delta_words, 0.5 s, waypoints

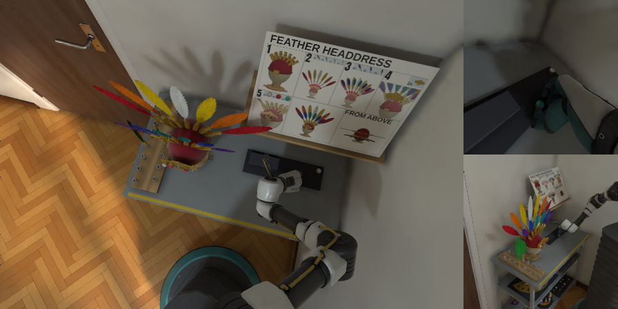R 233 1157 247, -1 98 21, 97 -4 22, 17, tips 17 24 107, 17 69 108, 7 44 74, -10 41 66, -21 39 60. Base. Camera 1171, 1 96 28, 100 -1 0

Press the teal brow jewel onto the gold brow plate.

R down 9 tipaway 0 open 1i500501500m500500499r500500500l500500500 B500500500
